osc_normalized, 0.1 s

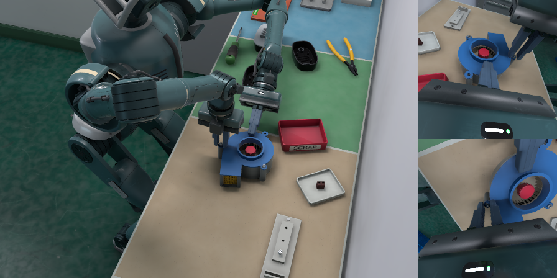R 325 -86 70, 0 0 -100, 99 10 0, 14. L 388 -14 70, 12 -89 -45, -99 -13 -1, 0. Base. Camera 685 -856 1062, -30 58 -76, 90 44 -2

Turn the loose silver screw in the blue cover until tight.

[0.000, 0.000, 0.000, 0.000, 0.000, 0.299, 0.58, 0.000, 0.000, 0.000, 0.000, 0.000, 0.000, 1.00, 0.000, 0.000, 0.000]
